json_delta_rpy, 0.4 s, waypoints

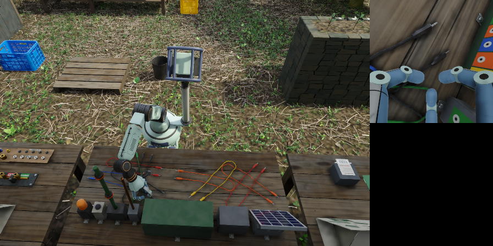R 632 21 28, 23 46 -86, 96 1 26, 27, tips 0 -21 133, 19 11 133, -19 11 133. Base. Camera 1262 279 1359, -67 -4 -74, -6 100 0

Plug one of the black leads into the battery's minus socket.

{"arm": {"position": {"x": 6.7, "y": 35.3, "z": -8.8}, "rotation": {"roll": -0.3, "pitch": -0.4, "yaw": -1.9}, "grip": 0.14, "thumb": {"thumb_x": 0.0, "thumb_y": 2.8, "thumb_z": -1.1}, "index": {"index_x": -3.7, "index_y": -2.9, "index_z": -1.1}, "middle": {"middle_x": 3.1, "middle_y": -2.4, "middle_z": -0.4}}, "base": {"forward": 0.0, "left": 0.1, "turn_left": 0.0}}
